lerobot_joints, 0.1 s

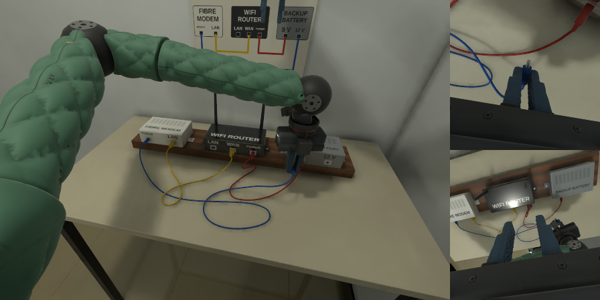R joints 125 5 -104 64 -54 96 -130, 832 145 442, 0 0 -100, 12 -99 0, 32. L joints 106 31 -103 117 100 -80 103, 644 12 105, 0 0 -100, 34 -94 0, 10. Torso joints 506. Camera 146 32 501, 76 27 -59, 34 -94 0
{"right_j1.pos": 125.3, "right_j2.pos": 4.9, "right_j3.pos": -104.5, "right_j4.pos": 63.7, "right_j5.pos": -54.5, "right_j6.pos": 96.0, "right_j7.pos": -130.5, "right_grip.pos": 29, "left_j1.pos": 105.9, "left_j2.pos": 31.4, "left_j3.pos": -102.9, "left_j4.pos": 116.5, "left_j5.pos": 99.9, "left_j6.pos": -80.3, "left_j7.pos": 102.8, "left_grip.pos": 9, "t1.pos": 506.0}

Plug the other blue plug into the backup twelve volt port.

{"right_j1.pos": 125.2, "right_j2.pos": 4.8, "right_j3.pos": -104.5, "right_j4.pos": 63.7, "right_j5.pos": -54.5, "right_j6.pos": 95.9, "right_j7.pos": -130.5, "right_grip.pos": 29, "left_j1.pos": 104.4, "left_j2.pos": 25.2, "left_j3.pos": -101.7, "left_j4.pos": 110.5, "left_j5.pos": 99.5, "left_j6.pos": -80.3, "left_j7.pos": 95.2, "left_grip.pos": 0, "t1.pos": 506.7}
